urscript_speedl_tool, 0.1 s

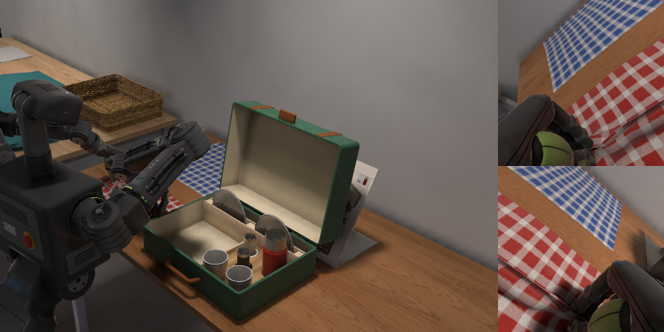R -297 1006 1640, 0 100 0, 75 0 67, 0, tips 14 34 125, 22 48 125, 4 51 125, -12 48 122, -28 49 109. L -450 980 1803, -2 100 1, -74 -1 -68, 0, tips 15 -38 125, 21 -53 126, 4 -49 126, -13 -47 122, -27 -49 110. Base. Camera 1021, 0 46 89, 100 -1 0

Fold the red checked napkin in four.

speedl(in_tool([0.000, 0.000, 0.000, 0.00, 0.00, 0.00]), a=5) # right
rq_move(255) # right
set_thumb([0.000, 0.000, 0.000]) # right
set_index([0.000, 0.000, 0.000]) # right
set_middle([0.000, 0.000, 0.000]) # right
set_ring([0.000, 0.000, 0.000]) # right
set_little([0.000, 0.000, 0.000]) # right
speedl(in_tool([0.000, 0.000, 0.000, 0.00, 0.00, 0.00]), a=5) # left
rq_move(255) # left
set_thumb([0.000, 0.000, 0.000]) # left
set_index([0.000, 0.000, 0.000]) # left
set_middle([0.000, 0.000, 0.000]) # left
set_ring([0.000, 0.000, 0.000]) # left
set_little([0.000, 0.000, 0.000]) # left
set_base([0.000, 0.000, 0.00])
